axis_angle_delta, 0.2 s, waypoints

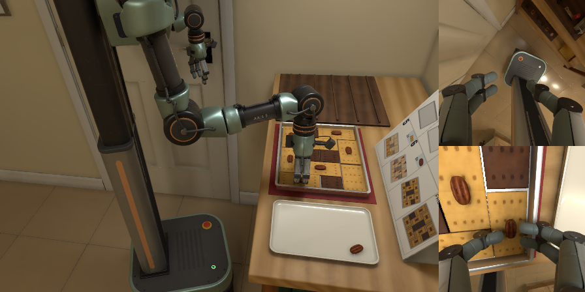R 420 -308 25, -4 -15 -99, -30 -94 16, 21, tips 0 -20 130, 12 18 131, -12 18 131. L 200 244 97, 0 0 -100, 34 -94 0, 45, tips 0 32 145, 12 -30 146, -12 -30 146. Base. Camera 124 -991 728, 8 78 -62, 99 -15 -6

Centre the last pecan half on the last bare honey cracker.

right position: 0.1 0.0 0.3; gripper: 2.6; thumb: 0.0 -0.3 0.0; index: 0.0 0.4 0.0; middle: 0.0 0.3 0.0
left position: 0.0 0.0 0.0; gripper: 4.6; index: 0.0 0.0 0.0; middle: 0.0 0.0 0.0
base: 0.0 0.0 0.0
